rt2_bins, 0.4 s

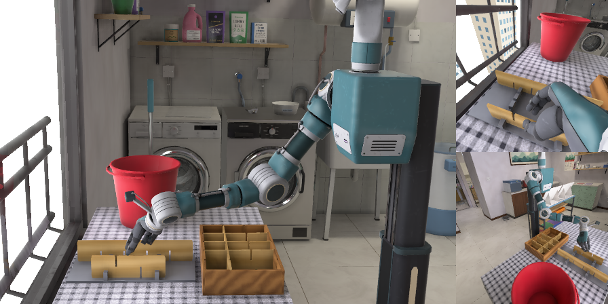R 661 -192 830, 50 -2 -87, -3 -100 1, 16, tips 15 31 124, 21 62 125, 4 62 126, -10 38 59, -21 37 55. Base. Camera 567 1438 1502, -11 -97 -23, -99 11 2

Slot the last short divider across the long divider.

0 128 128 109 128 128 128 214 128 128 128 128 128 128 128 128 128 128 128 128 128 128 128 128 128 128
